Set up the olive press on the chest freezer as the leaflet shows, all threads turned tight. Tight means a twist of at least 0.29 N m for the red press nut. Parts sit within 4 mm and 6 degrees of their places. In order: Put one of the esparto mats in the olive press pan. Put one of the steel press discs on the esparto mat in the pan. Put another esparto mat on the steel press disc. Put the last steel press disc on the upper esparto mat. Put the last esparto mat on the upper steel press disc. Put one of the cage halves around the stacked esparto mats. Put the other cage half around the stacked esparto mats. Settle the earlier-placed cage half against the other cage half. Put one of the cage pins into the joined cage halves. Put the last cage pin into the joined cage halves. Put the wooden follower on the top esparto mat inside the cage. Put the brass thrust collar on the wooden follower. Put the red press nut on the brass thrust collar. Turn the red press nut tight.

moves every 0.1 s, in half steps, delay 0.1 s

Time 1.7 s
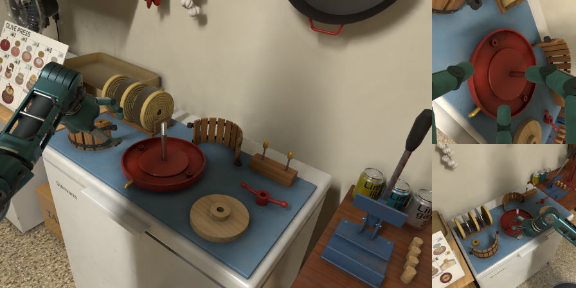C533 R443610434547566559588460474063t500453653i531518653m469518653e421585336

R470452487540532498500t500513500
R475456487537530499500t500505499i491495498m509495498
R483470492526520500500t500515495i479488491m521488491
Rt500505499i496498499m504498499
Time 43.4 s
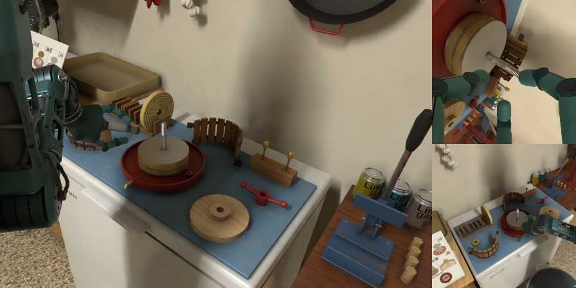C533 R455610434566547558546413519043t500470652i526515652m474515653e439588342

R501502575528528542500
R500504573527526540500
R500504573525526540500
R500502573526526542500
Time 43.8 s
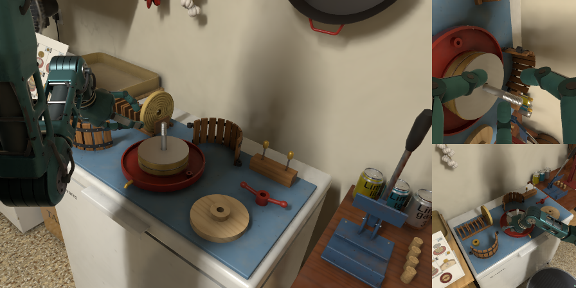C533 R455611451563556554571430490046t500469652i527516652m473516653e436589354

R502502573526526542500
R502502573526526542500
R502502573526526542500
R502502573526526542500
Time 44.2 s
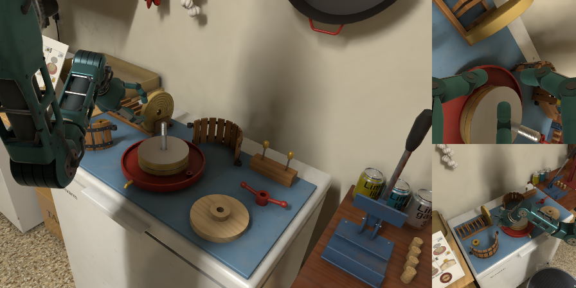C533 R455612467554565553584460463046t500469652i527516652m473516653e436588366

R504502572524524543500
R503502564522522537500
R502502554518520532500
R501502529512510517500
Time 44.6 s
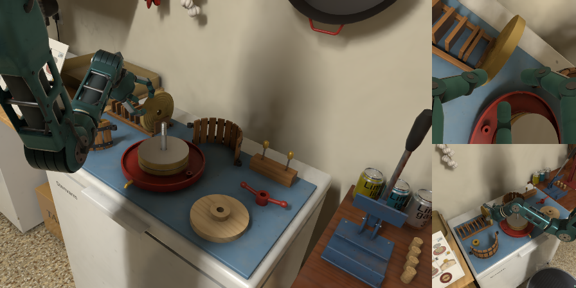C533 R455612482544570556582493443046t500469652i527516652m473516653e437587375

R500500508506502505500
R499500498
R499498498500500500500
hold
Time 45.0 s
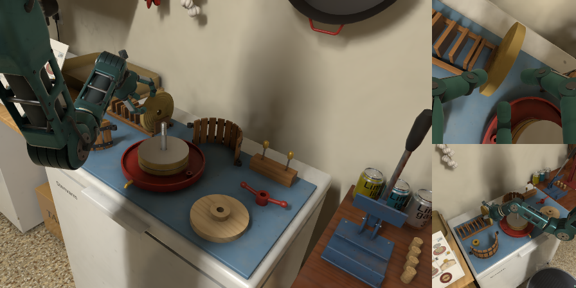C533 R455612484542571557581500441046t500469652i527516652m473516653e438586377

hold
R507514510
R514526519
R515528520
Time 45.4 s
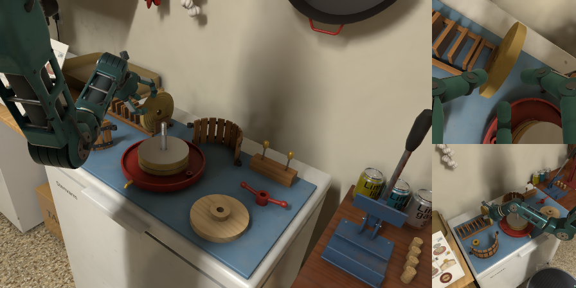C533 R456614486542571557581500441046t500469652i527516652m473516653e438586378

R514524519t500502501i498499500m503498500
R514522517t500504501i496497500m505497500
R511520515t500504500
R507512510t500506500i496497500m505497500
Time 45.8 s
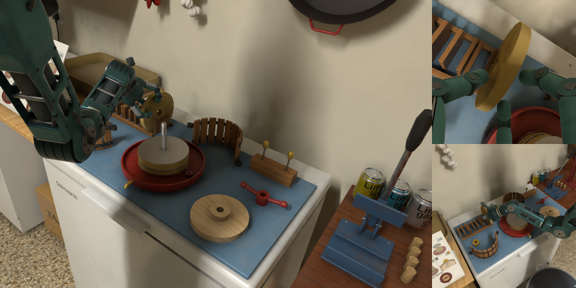C533 R459620490542571557581499441040t500471653i525514653m476514653e439585381

Rt500506500i496497500m505497500
Rt500505500i496497500m505497500
Rt500506500i496497500m505497500
Rt500506500i495497500m505497500
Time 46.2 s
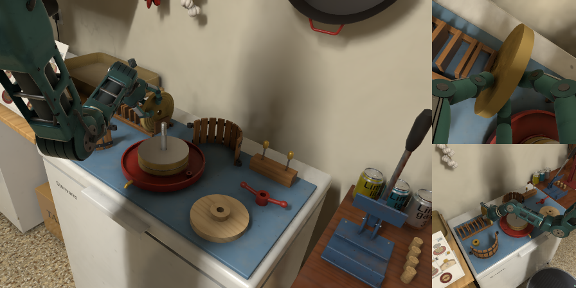C533 R460621491542571557581500441028t500478653i520511653m481511653e440584382

Rt500500499i495497500m501500500
Ri495497499
Rt500500499i494497499m500500499
Rt500509497i492496496m509495496
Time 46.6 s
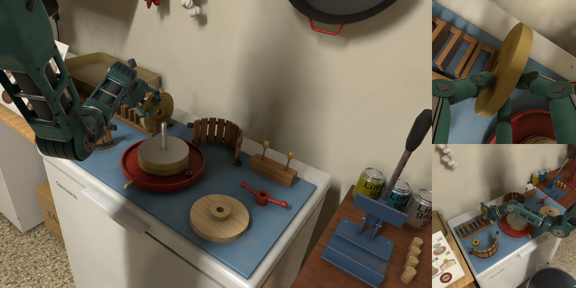C533 R460621491542571557581500441025t500477653i516509653m483510653e440584382

Rt500522490i478487486m525486485
Rt500532481i467481472m535480472
Rt500536477i467480470m533481471
Ri474484477m526484477
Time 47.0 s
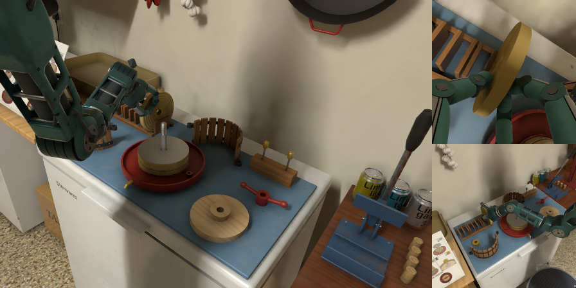C533 R460621491542571557581500441010t500476653i507504648m493504648e440584382

Rt500538477i477485479m524485479
Ri477484479m523484479
Ri478484479m523484479
R498494501i478483480m522483480
R498472501i479483480m522483480
R500446500i479482480m522482480
R500428500t500538476i480481480m521481480
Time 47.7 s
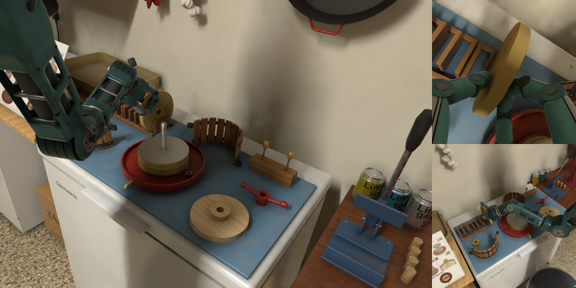C533 R460619491542571557581499441010t500475653i506504648m493504648e440584383

R499424498499498498500i480481480m521481480
R502430487496496487500t500539476i480481480m520481480
R504444472493494471500i481481481m520481481
R506462458488492456500i481480481m519480481
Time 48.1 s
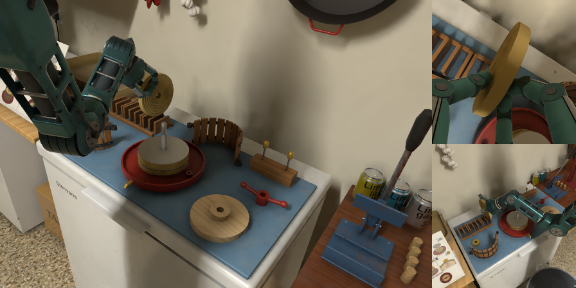C533 R460603490544570557582496442010t500475653i506504648m493504648e440584385

R507476450485488446500t500539475i482480481m519480481
R506482446484488442500i482480481m518480481
R507484443484488442500i483480482m518480482
R509486441482488443500i483480482m518480482
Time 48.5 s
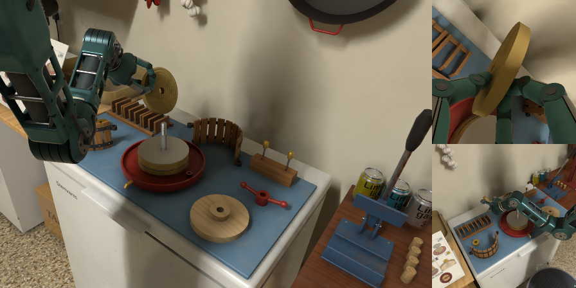C533 R462597479563555555577460451010t500476653i506504648m493504648e437586379

R508488439480488443500i484479482m517480482
R505492437481488445500i484479483m517479483
R507496435481488445500t500540474i485479483m516479483
R507504431478486444500i485479483m516479483
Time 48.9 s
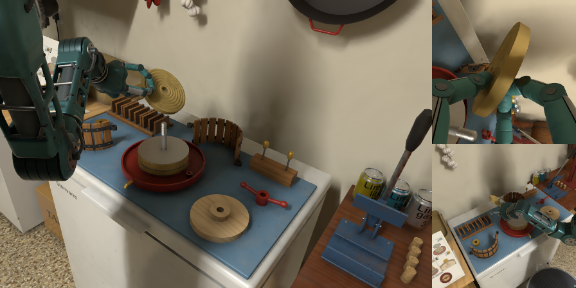C533 R464593466576533556557425466010t500476653i506504648m493504648e435588368

R506514425477486446500i486479484m515479483
R503524417475486447500i487478485m515479484
R505532415474484450500i487478485m514478484
R503532424476486457500t500540473i488478485m513478484
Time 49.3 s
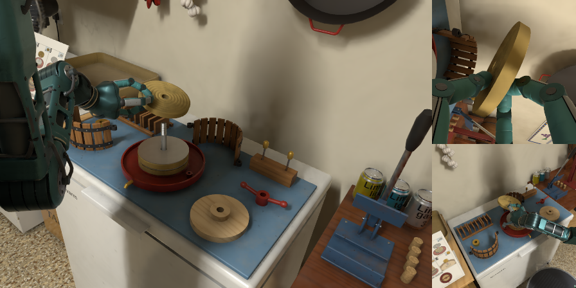C533 R465596450579511561524404486010t500476653i506504648m493504648e437589350

R502528441483490467500i488478485m513478484
R502516468490494482500i489478485m512478485
R501506489i489478486m512477485
Ri489478486m512477485
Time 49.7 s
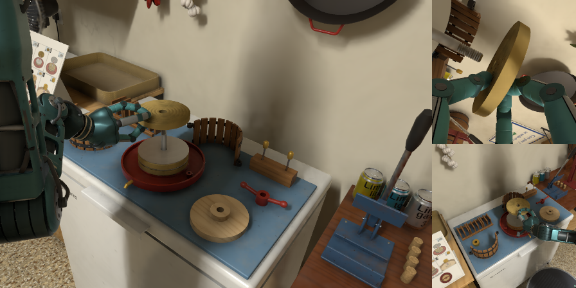C533 R466601437574500567500400500010t500476653i506504648m493504648e442586336

Ri489478486m512477485
R500502500i489478486m512477485
R500514500502502499500i489478486m512477485
R498526501i489478486m512477485
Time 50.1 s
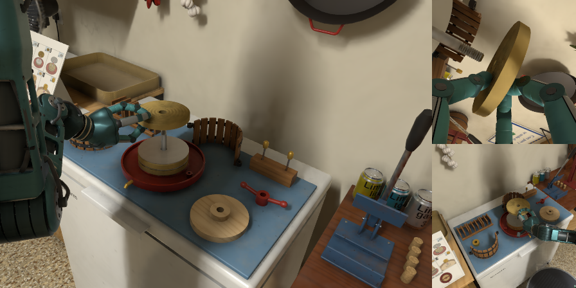C533 R466601437574501567500400501010t500476653i506504648m493504648e442586336

R498532501i489478486m511477485
R500532500499500503500t500541472i489478486m511477485
R500536500494500508500i489478486m511477485
R503540501488500514500i489478487m511477486
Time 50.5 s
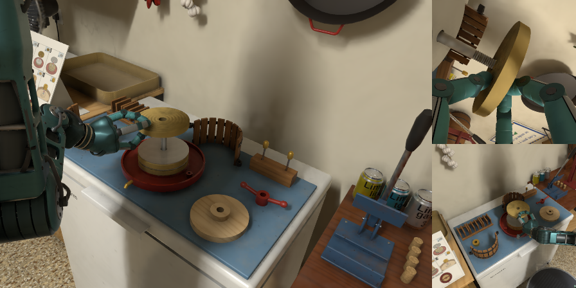C533 R465608437575501566501400500010t500476653i506504648m493504648e442586336

R503544501485500517500i489478487m511477486
R503542501483500518500t500533481i489486490m511485489
R501528502488500514500t500512495i497494497m503494497
R500510500494500508500t500499500i501500500m499500500
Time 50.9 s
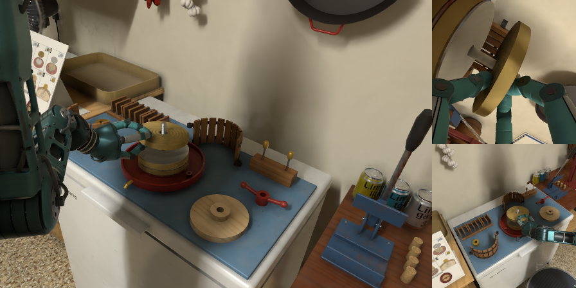C533 R466617438574516565512401511010t500476653i506504648m493504648e440587338

Rt500499500i501501500m499501500
R499496498t500499500i502501500m498501500
Rt500499499i502501500m498501500
Rt500497499i507504501m493504501
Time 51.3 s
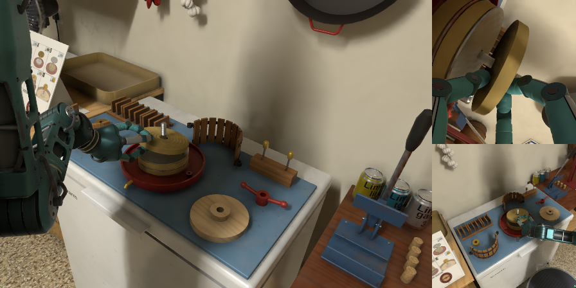C533 R466618438573521565516402513015t500472654i508505649m492505649e439587338

Ri512507502m489506502
Rt500498499i511507503m489506503
Rt500500499i508505502m492505502
R499500498498500501500m495503502
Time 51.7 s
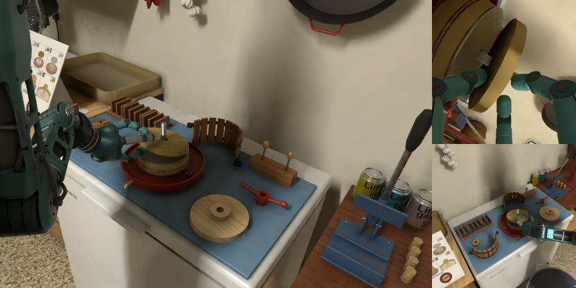C533 R466618438573520565516402513032t500468653i518510651m482510651e439587338

R491508490492500509500t500502499i502501501
R480514483485498517500
R474518479481498521500t500502500i501501501
R474512477481498519500
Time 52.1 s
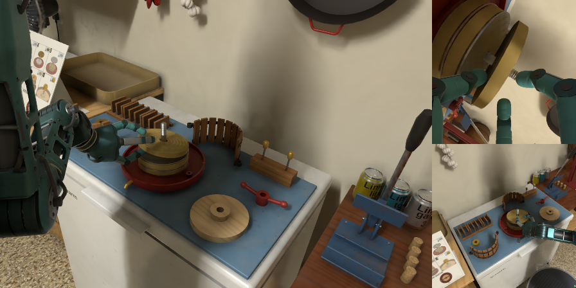C533 R464620436571529564522404519039t500468652i522513652m478513652e439587338

R476490476486500515500
R477464480490500509500t500502500i501501500m499501500
R479440486494498502500t500501500i499499499m501500499
R485430500495494497500t500505499i493496497m506496497
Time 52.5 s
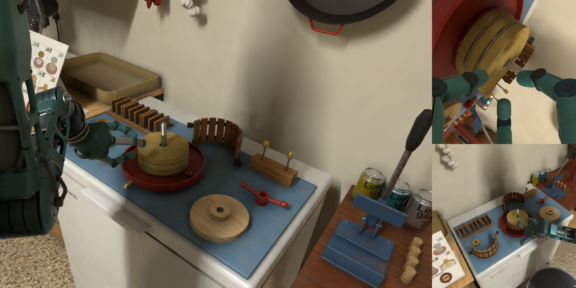C533 R458618431567543560532410529038t500470652i523513653m478513652e440587338

R505442542490480488500t500499500i500500499m500500499
R526460584483468480500t500504499i496497498m504497498
R539474605480462477500t500500501i504503502m496502502
R543480610480458477500
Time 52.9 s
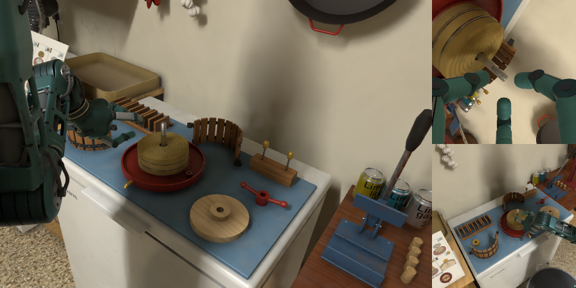C533 R459606439561543566520411540033t500472652i520512651m480512651e437588347

R546482601480454477500
R547482590478452478500
R548484579478452478500
R548486571478452478500
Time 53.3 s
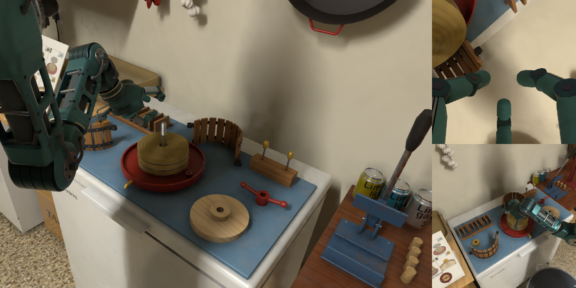C533 R468602462545546577489417555037t500473652i523513653m477513652e436588367

R549490562479452479500
R550492553477454480500
R551494543479454479500
R551498534479452481500
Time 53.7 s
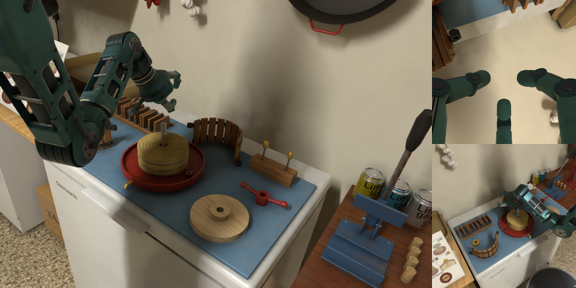C533 R478600476524553581457431558037t500473652i523513653m477513652e442585381

R552502526479452481500
R554504519481452479500
R552508513483452478500
R553512508483452478500
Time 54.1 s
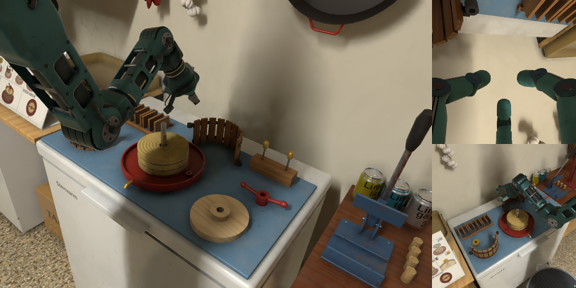C533 R489601482503563577429447546037t500473652i523513653m477513652e450580390

R554514504483452478500
R554516500483452478500
R556516497485452478500
R555518495485452478500
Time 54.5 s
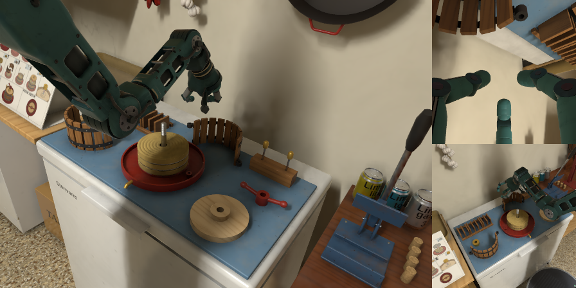C533 R501604483488573567409465522037t500473652i523513653m477513652e459576395

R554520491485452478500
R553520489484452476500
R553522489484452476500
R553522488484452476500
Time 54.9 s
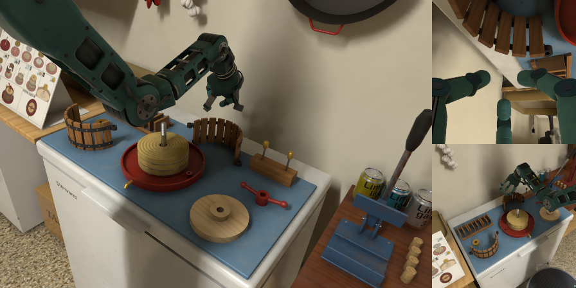C533 R512608481479583551402482490037t500473652i523513653m477513652e468570398

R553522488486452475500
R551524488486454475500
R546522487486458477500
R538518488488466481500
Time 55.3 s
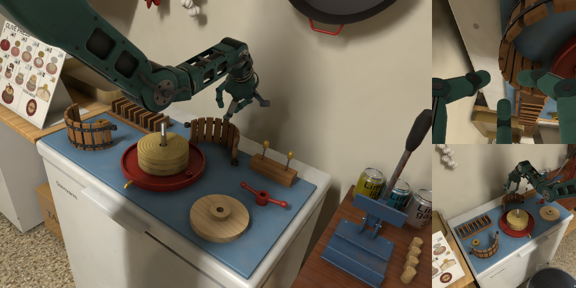C533 R524614478479592533410495457037t500473652i523513653m477513652e476563402

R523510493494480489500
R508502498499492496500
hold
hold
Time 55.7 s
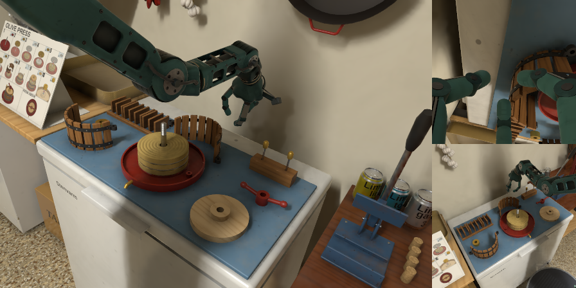C533 R529616476482595525419500442037t500473652i523513653m477513652e480559403

hold
hold
R464498507484502490500
R431496513469502481500
R419498515465502475500
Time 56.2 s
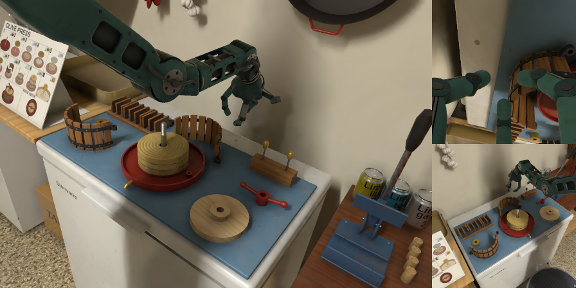C533 R527616476485597521418500442037t500473652i523513653m477513652e478560404

R429500514470504478500
R458502507481504487500
R488500502
hold
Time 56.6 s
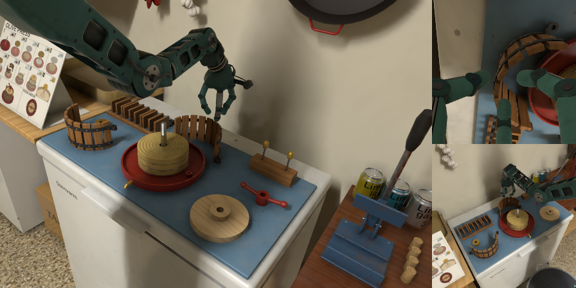C533 R513616479500600501417501444037t500473652i523513653m477513652e466561411

hold
hold
hold
R496500501
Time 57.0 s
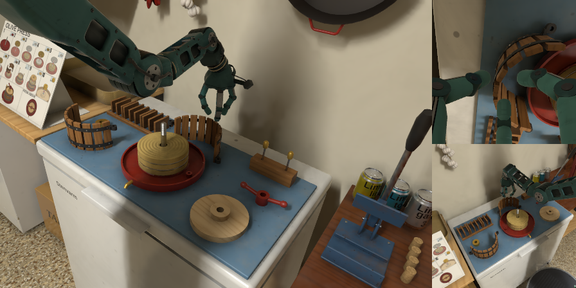C533 R514616478500600501417500445037t500473652i523513653m477513652e466561411

hold
R499502498
hold
R500500500
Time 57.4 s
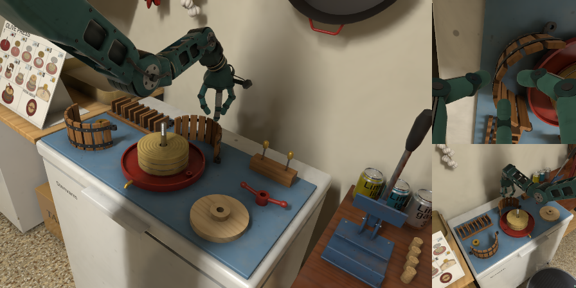C533 R513616478500600500417500445037t500473652i523513653m477513652e466561411

hold
R498510501
R500526500497498499500
R502536499
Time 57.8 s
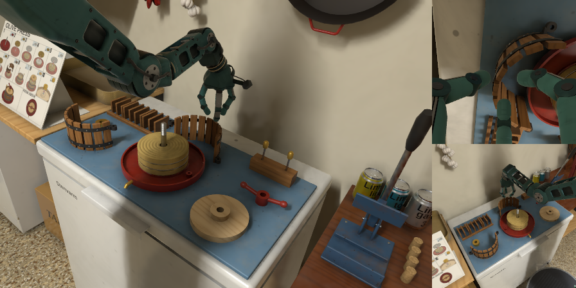C533 R513617478500600501417500445037t500473652i523513653m477513652e466561411

R503534501500498500500
R500532500t500505500i495497500m504497500
R500530500
R500522500t500505500i495497500m504497500
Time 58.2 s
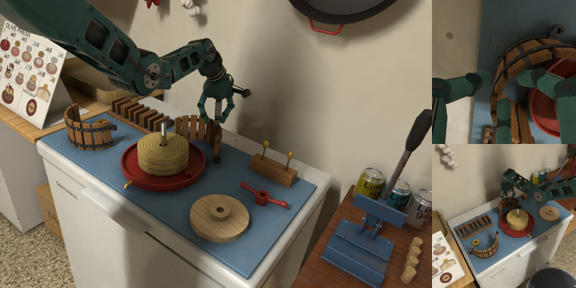C533 R513625478500600499418500443036t500474653i523513653m478513653e466561411

Rt500505500i495497500m505497500
R500502500t500505500i495497500
Rt500505500i495497500m505497500
R500500500t500505500i495497500m505497500
